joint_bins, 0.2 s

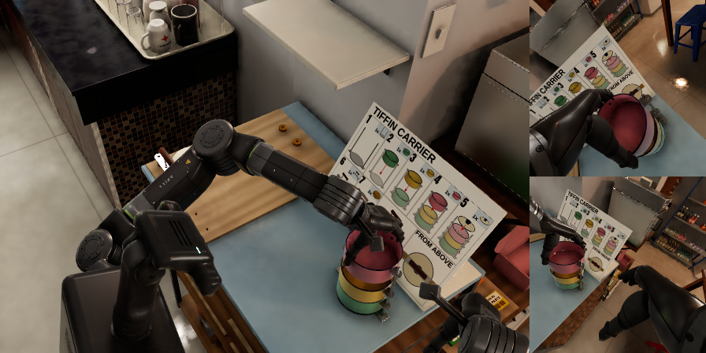R joints 118 46 -56 79 -84 93 -160, 585 -228 256, -11 27 -96, 92 39 0, 96, tips 15 -12 123, 21 106 124, 4 106 125, -13 107 122, -28 104 102. L joints 131 16 -89 84 79 -87 71, 604 4 174, -1 -3 -100, -100 -4 1, 96, tips 16 17 121, 21 -113 120, 4 -111 124, -12 -107 122, -28 -103 103. Torso joints 116. Base. Camera 111 -484 1088, 30 62 -73, 90 -43 1

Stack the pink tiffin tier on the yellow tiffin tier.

128 128 128 128 128 128 128 255 128 128 128 128 128 128 128 128 128 128 128 128 128 128 128 127 129 128 131 127 128 130 255 128 128 128 128 128 128 128 128 128 128 128 128 128 128 128 128 128 128 128
